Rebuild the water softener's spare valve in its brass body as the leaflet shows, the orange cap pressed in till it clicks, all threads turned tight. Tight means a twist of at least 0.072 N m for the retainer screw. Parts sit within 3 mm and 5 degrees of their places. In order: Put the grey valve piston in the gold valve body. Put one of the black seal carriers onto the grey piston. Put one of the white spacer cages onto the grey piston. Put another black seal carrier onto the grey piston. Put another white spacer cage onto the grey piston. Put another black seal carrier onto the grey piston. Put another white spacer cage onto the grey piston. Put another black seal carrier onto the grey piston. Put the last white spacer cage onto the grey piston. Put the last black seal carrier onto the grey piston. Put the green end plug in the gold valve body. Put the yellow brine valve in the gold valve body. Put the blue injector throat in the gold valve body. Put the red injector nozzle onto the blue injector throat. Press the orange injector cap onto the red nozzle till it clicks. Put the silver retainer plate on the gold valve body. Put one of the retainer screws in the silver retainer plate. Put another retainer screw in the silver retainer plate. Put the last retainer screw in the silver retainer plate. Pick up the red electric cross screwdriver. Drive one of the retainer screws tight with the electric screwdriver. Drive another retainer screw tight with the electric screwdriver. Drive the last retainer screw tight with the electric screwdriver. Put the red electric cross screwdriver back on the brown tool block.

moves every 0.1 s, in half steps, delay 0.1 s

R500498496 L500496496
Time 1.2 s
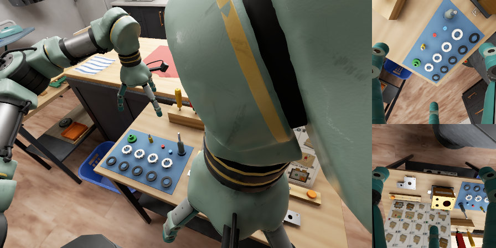C546 R509568269500600500430500571142t500418647i571541647m429541647e544526210 L456595369500600500570500429142t500582647i571459647m429459647e390551349

R500492496 L500492496
R500480496e500484502 L500478496e506482500
R498460496e500466502 L500458496e506464500
R498442496e498448502 L500438496e508446500
R498436496e498442502 L500434496e508442500
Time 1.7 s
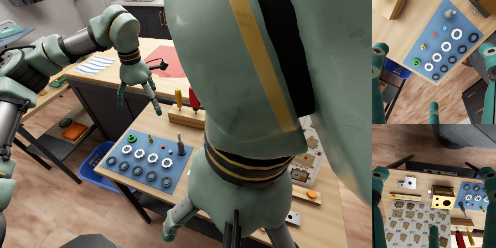C546 R509565269500600500430500571142t500418647i571541647m429541647e543523210 L456593369500600499570500428142t500582647i571459647m429459647e390549349

R500438496e498444502 L498436496e508442500
R500442496e500446502 L498442496e506446500
R500446496e502450504 L500446498e506448500
R500456496e506456504 L500456498e506454502
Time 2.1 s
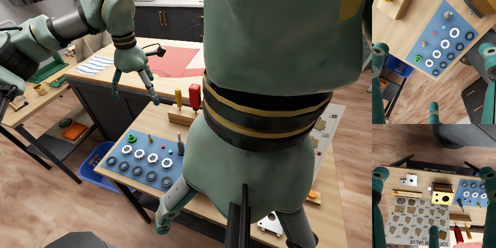C546 R509555269500600500430500571142t500418647i571541647m429541647e543513210 L456582369500600500570500428142t500582647i571459647m429459647e390539349

R500472496e508470504 L500472496e504468504
hold
hold
hold
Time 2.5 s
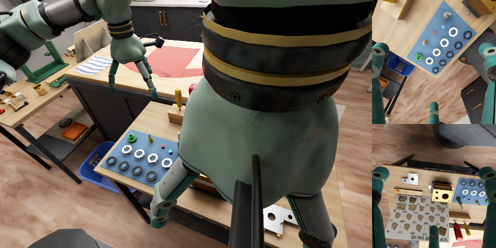C546 R509549269500600500430500571142t500418647i571541647m429541647e544507210 L456577369500600500570500429142t500582647i571459647m429459647e390532349

hold
hold
hold
B506500503
B516499508
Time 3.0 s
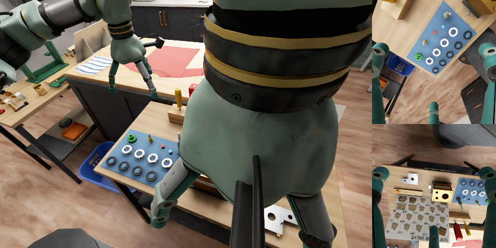C546 R509550269500600500430500571142t500418647i571541647m429541647e544507210 L456577369500600500570500429142t500582647i571459647m429459647e390533349

B528499515
B538499519
B544499522
L504500504 B544499522
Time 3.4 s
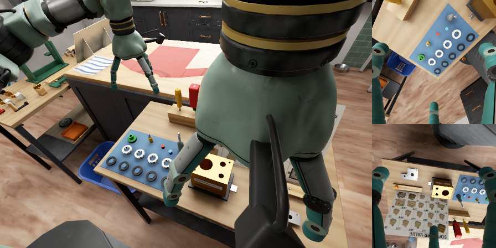C546 R513549277500600500427500569142t500418647i571541647m429541647e551507221 L457576375500600500572500431142t500582647i571459647m429459647e393533354

B539499521
B530499516
B518499510
hold
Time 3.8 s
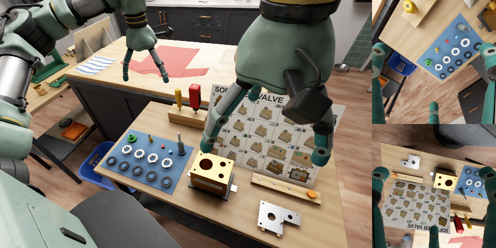C546 R523550295499600499424500565142t500418647i571541647m429541647e562507238 L461577390500600499576500435142t500582647i571459647m429459647e396533363

hold
hold
hold
hold
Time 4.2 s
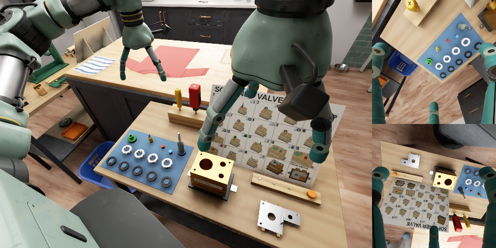C546 R522549294500600500423500564142t500418647i571541647m429541647e563507240 L459576389500600500577500436142t500582647i571459647m429459647e395532364

hold
hold
hold
hold
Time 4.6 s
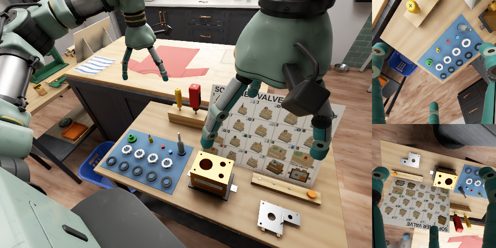C546 R523550296500600499423500564142t500418647i571541647m429541647e563507240 L461577390500600499576500436142t500582647i571459647m429459647e397533364

R496496492
hold
hold
hold
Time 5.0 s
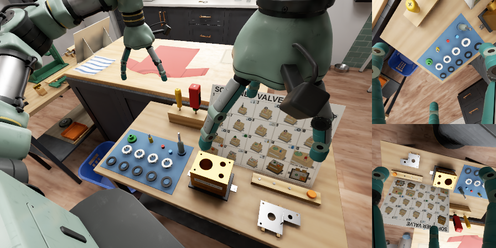C546 R522549295500600500423500564142t500418647i571541647m429541647e563507240 L460576390500600500577500436142t500582647i571459647m429459647e396532364

hold
hold
hold
hold
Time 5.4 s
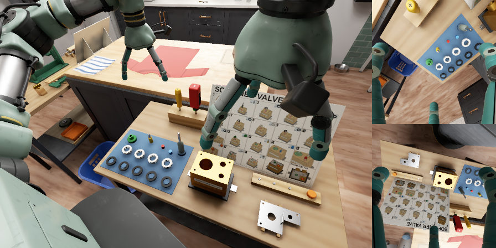C546 R523550295500600500423500564142t500418647i571541647m429541647e563507240 L460577390500600499576500436142t500582647i571459647m429459647e396532364

hold
hold
hold
R500498496
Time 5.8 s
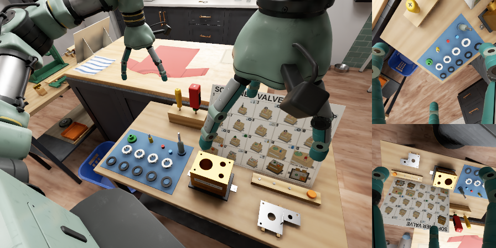C546 R522549295500600500423500564142t500418647i571541647m429541647e563507240 L460577390500600500577500436142t500582647i571459647m429459647e396532364

Rt500503500i497498500m503498500 Lt500497500i497502500m503502500
R506506496502494500500t500512500i490494500m510494500 L500500492500494500500t500488500i490506500m510506500
R516518499504486502500i490494500m510494500 L503504490500484500500t500488500i490506500m510506500
R530534502506474502500t500510499i491495499m509495499 L507512486500472500500t500490500i490505500m510505500
R542548506508464504500t500507499i492496499m508496499 L511518485500464500500t500493500i490505500m509505500
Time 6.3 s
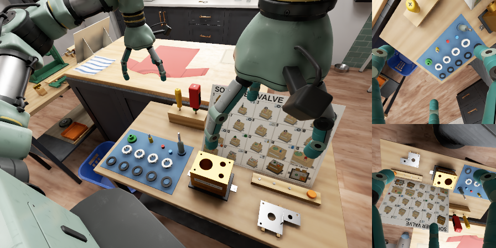C546 R523550295500600501422499562127t500428647i562536647m438536647e564508240 L460577389500600499578500438128t500572647i562464647m438464647e396533364

R550556509510458505500t500506500i496498500m504498500 L513522483500456500500t500494500i490506500m510506500
R552562509510454505500t500501501i498499501m502499501 L513522481500454500500t500495500i491506500m509506500
R550562507510454505500t500505502i486492501m514492501 L511522481500452500500t500494500i491506500m509506500
R550562507510452505500t500501500i499499500m501499500 L511522481502452500500t500493500i490506500m510506500
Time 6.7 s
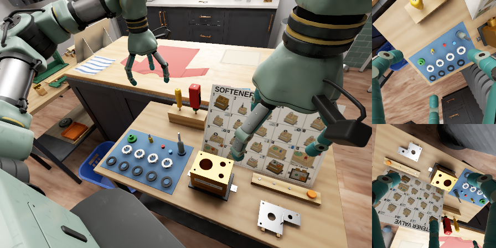C546 R531560297496600505410495543113t500435647i556533647m444533647e570515237 L462581387500600499591500458106t500564647i551470647m448470647e397536365

R550560509510452505500i499499500m501499500 L511524481502452500500t500492500i490506500m510505500
R552560509510454505500t500500499i506503499m494503499 L511524481500452500500t500492500i490506497m510506497
R552562509510454505500 L511524481500452500500t500492500i490506492m510506493
R551562511510454505500 L511524481500452500500t500492500i490506489m510506490
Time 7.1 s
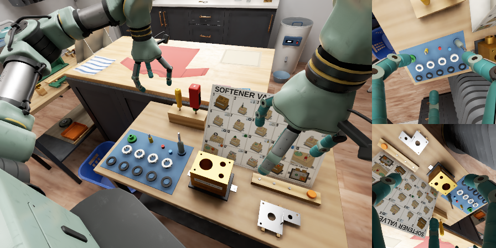C546 R539570299492599508402490516107t500437647i553530647m447530647e576525233 L464585385500600500599500485082t500555647i540477646m460477646e397539366

R551562511510454505500 L513524481500452500500t500491499i489506488m511506488
R552562509510454505500 L513524481500452500500t500489494i491505493m509505492
R552562509510454505500 L513522481500452500500t500488490i496502497m503502496
R552562509510454505500 L511524481500452500500t500488487i498501499m502501499
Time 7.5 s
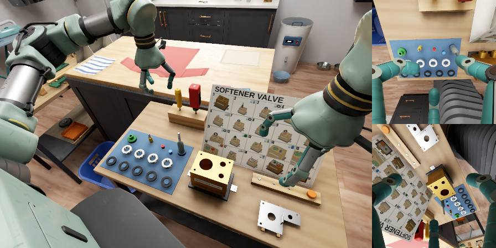C546 R548581302486598511402487488110t500437647i555531647m445531647e580533230 L466590382500600500599500513054t500544645i527485634m473485634e398543367

R551562511510454505500 L511524481500452500500t500489491
R549562511510454505500 L511524481500454500500t500493499i494503497m507504497
R549560511512454505500 L511524483500454500500t500505505i499500500m501501500
R546556509510456505500 L511524483500452500500t500503501
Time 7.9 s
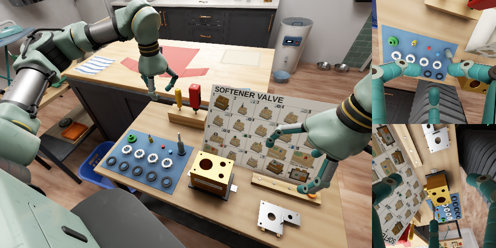C546 R556592304480597511409485461110t500437647i555531647m445531647e583541228 L468594379500600500592500540041t500529634i524486632m476486632e400547368

R540546506508464504500 L511524483500452500500t500499496
R528534506506474502500 L511522481500452500500t500495495
R516520503504484500500 L511524481500452500500t500497497i496503498m504502498
L511524481502452500500t500494497i490506494m511506494
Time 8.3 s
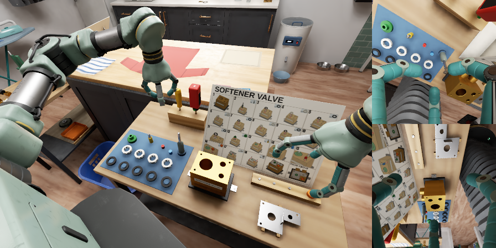C546 R563601306474596511420485441110t500437647i555531647m445531647e584546229 L471599377500600500577501564041t500530633i524486633m476487633e402551368

L511524483502452500500t500499500i501500500m500499500
L511524483500452498500
L511524483500452498500
L511524481500452500500
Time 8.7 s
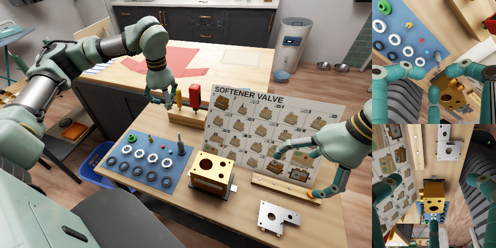C546 R564602306474596511422486438110t500437647i555531647m445531647e584547229 L473603374500600500556500583035t500527632i521488631m479488631e403555369

L511524481500452500500
L511524483500452500500m499500500
Re500504506 L511524481500452500500e518538501
L511524481500454500500
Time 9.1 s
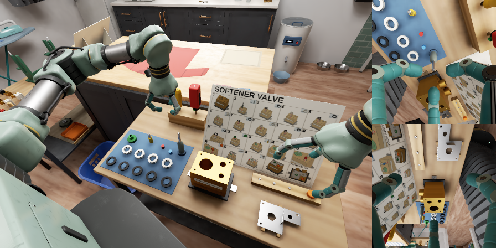C546 R564602306474596511422486439110t500437647i555531647m445531647e584547229 L475608371500600500531500595039t500528633i524486632m476486632e405560369

L511524481500454500500
L511524483500452500500
L511524483500452500500
L511524483500452500500
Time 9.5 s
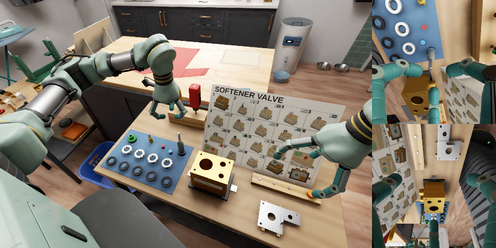C546 R564602306474596510422486439110t500437647i555531647m445531647e584547229 L477612368500600500503500600040t500528633i524486632m476486632e408566369

L511524483500452500500
L511524483500452500500
L511524483500452500500
L511524481500454500500
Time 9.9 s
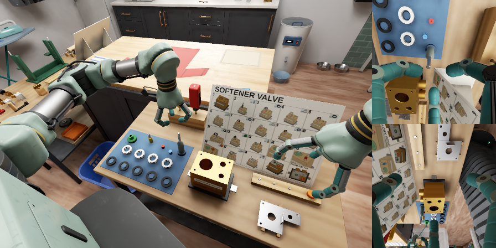C546 R564602306474596511422486439110t500437647i555531647m445531647e584547229 L479617366500600500475500597040t500528633i524486632m476486632e410571369

L511524483502454498500
L509522482502456500500
L507518486500464500500e510514499
L505512488500472500500e512508499
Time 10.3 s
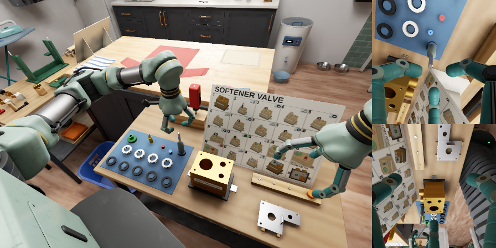C546 R564602306474596511422486439110t500437647i555531647m445531647e584547229 L481621363500600500450500587040t500528633i524486632m476486632e412576368

L502506492e506500500
hold
L500498498500498500500
hold
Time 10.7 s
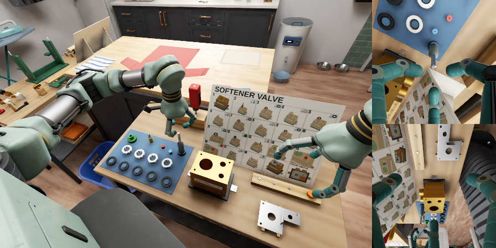C546 R564602306474596511422486439110t500437647i555531647m445531647e584547229 L482623362500600500440500580040t500528633i524486632m476486632e413577368

hold
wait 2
R496496496 L498496496
R496494496 L496496496
hold
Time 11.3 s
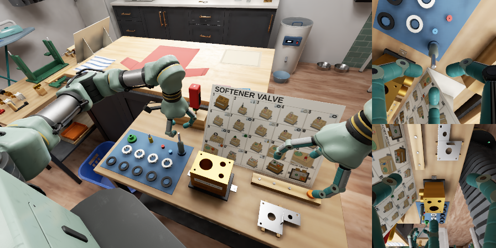C546 R564602306474596511422486439110t500437647i555531647m445531647e584547229 L482623362499600500439500579040t500528633i524486632m476486632e413576368

hold
L498496498
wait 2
L502510496
L506524494
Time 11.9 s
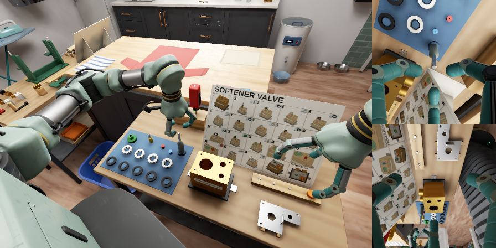C546 R564602306474596511422486439110t500437647i555531647m445531647e584547229 L482623362499600500439500579040t500528633i524486632m476486632e413576368

L504538494
L502544496
L500542500
L498538498
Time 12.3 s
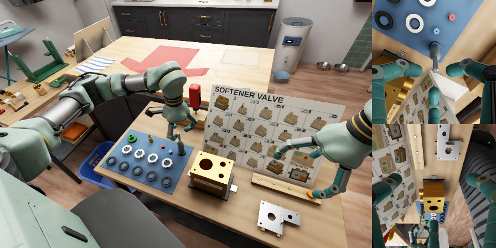C546 R564602306474596511422486439110t500437647i555531647m445531647e584547229 L483628361499600500439500580040t500528633i524486632m476486632e414580367

L498524500
hold
hold
hold
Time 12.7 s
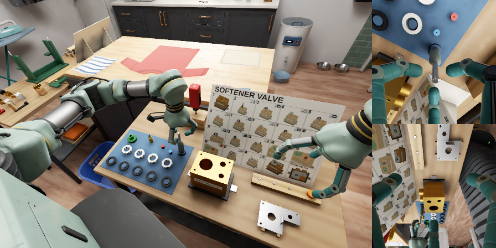C546 R564602306474596511422486439110t500437647i555531647m445531647e584547229 L483633361499600500439500579040t500528633i524486632m476486632e413583367

Lt500495500i497502500m503502500
Li496502500m504502500
Lt500495500i496502500m504502500
Lt500497500i496502500m504502500
Lt500497500i496502500m504502500
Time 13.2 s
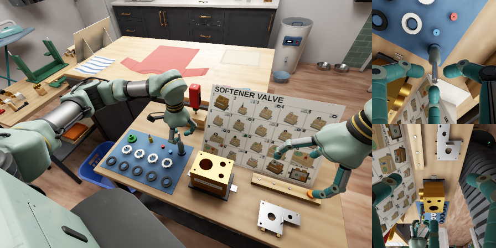C546 R564602306474596511422486439110t500437647i555531647m445531647e584547229 L483633361499600500439500579032t500524633i521488632m479488632e413583367

Lt500497500i496502500m504502500
Lt500497500i496502500m504502500
Lt500497500i496502500m504503500
Lt500496500i496502500m504503500
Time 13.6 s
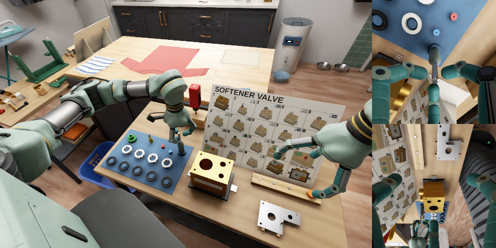C546 R564602306474596511422486439110t500437647i555531647m445531647e584547229 L483633361499600500439500579023t500520633i517490632m483490632e413583367

Lt500496500i496502500m504503500
Lt500496500i496503500m504502500
Lt500496500i496503500m504502500
Lt500496500i496503500m504502500
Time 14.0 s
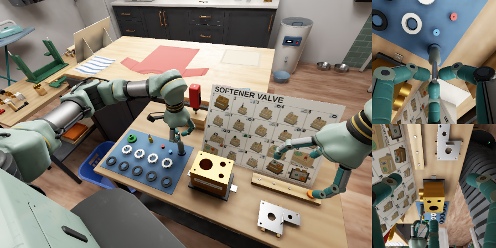C546 R564602306474596511422486439110t500437647i555531647m445531647e584547229 L483633361499600500439500579013t500516633i512493632m488493633e413583367

Lt500495500i496502500m504502500
Lt500501500i500499500m504502500
Lt500498498i497502498m503502498
Lt500494495i492505493m507504493
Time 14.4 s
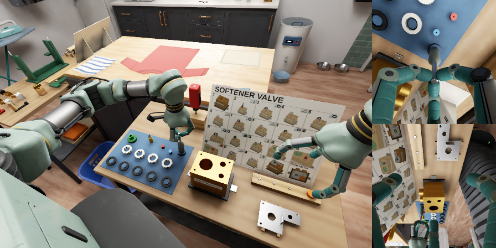C546 R564602306474596511422486439110t500437647i555531647m445531647e584547229 L483633361500600500439500579007t500513634i510494633m491495633e413583367

Lt500492494i490507491m508505492
L498494498t500493495i491506492
L500476496i491506494m507504495
L500452494
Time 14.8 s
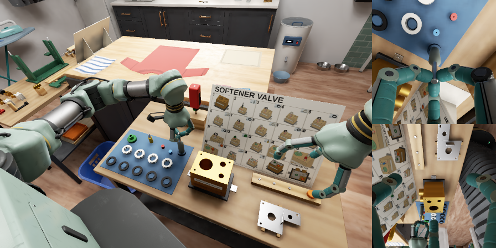C546 R564602306474596511422486439110t500437647i555531647m445531647e584547229 L483634361499600500439500579005t500512632i509494632m492496631e413583367

L509426484
L518410473
L533402452t500492495i490507491m509505493
L546398434i489508491m510505492e570436504
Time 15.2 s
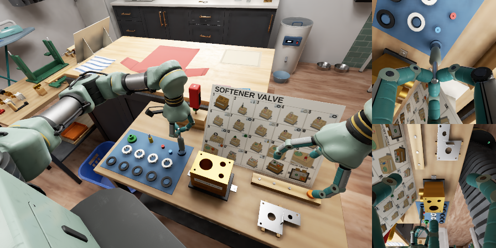C546 R564602306474596511422486439110t500437647i555531647m445531647e584547229 L484624360500600500439500579005t500512632i508494632m492496632e415577368

L557404419t500490494i488509489m511506491e584432499
L563410413e595436491
L565424408
L563438409t500491494e595454479
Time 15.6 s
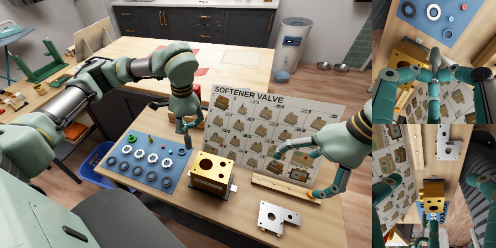C546 R564602306474596511422486439110t500437647i555531647m445531647e584547229 L493608348500600500439500579004t500512632i508494632m492496632e428566368

L552458423e577466478
L539474440e559478481
L529490454498500498500e545496485
L524504461
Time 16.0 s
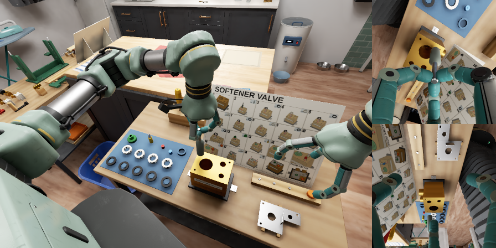C546 R564602306474596511422486439110t500437647i555531647m445531647e584547229 L503600335499600500439499579004t500512632i508494632m492496632e442560365

L518520473
L511530483
L502526492i489510489
hold
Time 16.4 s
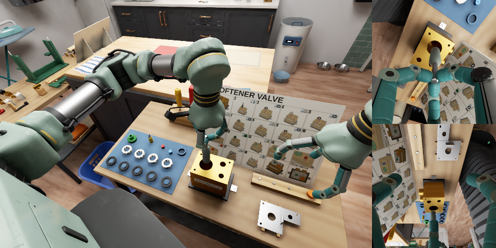C546 R564602306474596511422486439110t500437647i555531647m445531647e584547229 L507603330500600500439500579004t500512632i508494632m492496632e447562363

hold
hold
hold
hold
hold
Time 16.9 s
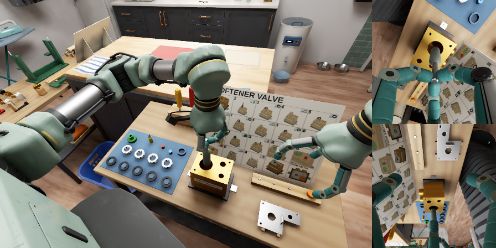C546 R564602306474596511422486439110t500437647i555531647m445531647e584547229 L507605329500600500439500580004t500512632i509494632m492496632e448563363

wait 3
L496520502i489511489
L494542504498500502500
L494570504
L494580502
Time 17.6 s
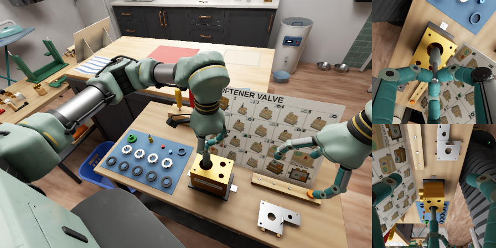C546 R564602306474596511422486439110t500437647i555531647m445531647e584547229 L507609330500600499439500580004t500512632i509495632m493496632e447565363

L496586500
L496582500
L496566500
L496548500
